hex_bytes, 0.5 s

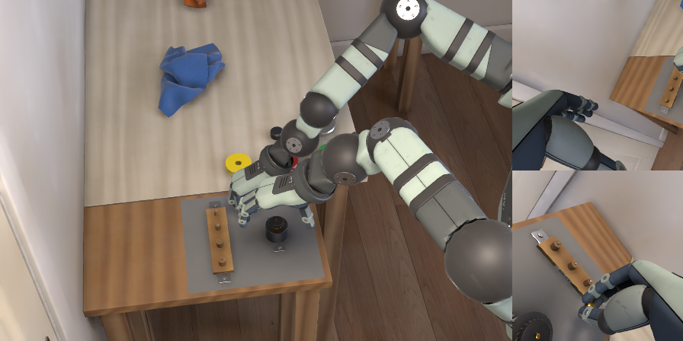R -37 1265 979, -1 100 0, -99 -1 -13, 4, tips 14 30 104, 20 44 105, 5 49 106, -8 35 50. L 17 1008 761, 0 100 0, 97 0 -24, 81, tips 13 10 103, 18 -89 104, 3 -89 105, -11 -90 102. Base. Camera 1327, -1 76 65, 100 2 0

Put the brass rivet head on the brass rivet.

9215CB80A800800800FFF800800800800800800800800800800800800800800800800800800000800800800800800800800800800800800800800800800
